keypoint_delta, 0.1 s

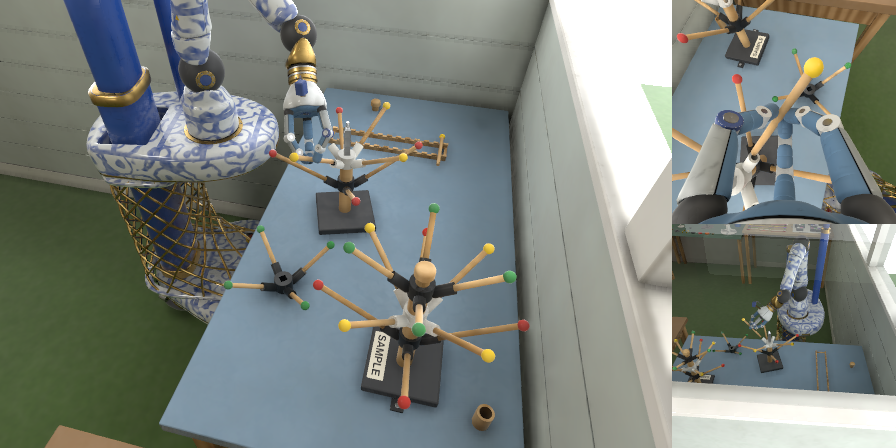R -47 572 755, 10 69 -72, -86 43 29, 4, tips 0 -15 146, 5 5 145, -6 5 144. Base. Camera 819, 1 71 70, 100 -1 0

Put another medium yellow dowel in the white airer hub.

R501502503494500499502496497t500517491i483488486m515489489 B500500500
